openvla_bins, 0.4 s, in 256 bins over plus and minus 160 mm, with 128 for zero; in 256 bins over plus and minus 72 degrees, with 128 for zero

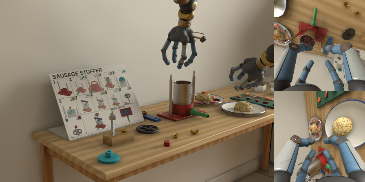R 521 -47 2000, -38 45 80, -35 73 -58, 48, tips 0 -33 179, 33 0 179, 0 34 179, -34 0 179. L 194 -138 1880, -14 92 37, 17 39 -91, 67, tips 0 43 179, 44 0 178, 0 -44 179, -44 0 179. Base. Camera 591, 0 -97 -24

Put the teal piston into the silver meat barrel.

128 128 128 128 128 128 62 128 128 128 128 128 128 128 128 128 128 128 128 84 145 55 145 126 146 56 128 122 128 121 128 128 128 135 128 135 128 128 128 128 128
